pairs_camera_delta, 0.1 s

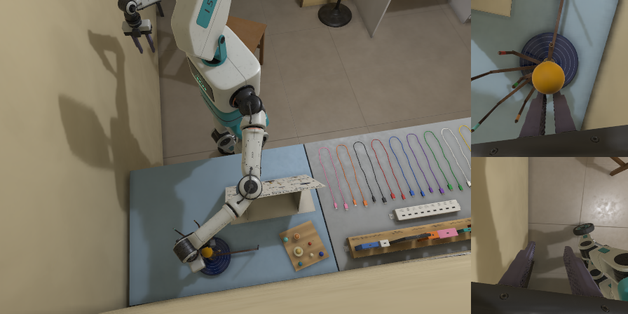R -460 -558 1472, 5 41 91, 100 -7 -3, 52. L -149 411 1172, 7 40 91, 47 80 -38, 13. Base. Camera 1395, -5 -41 -91

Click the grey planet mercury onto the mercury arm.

R: position x=+0 y=+0 z=+0 | L: position x=+0 y=-3 z=-5 rotation rx=-0.4 ry=-1.0 rz=+0.5 grip=-12 | base forward=+0 left=+0 turn_left=+0.0
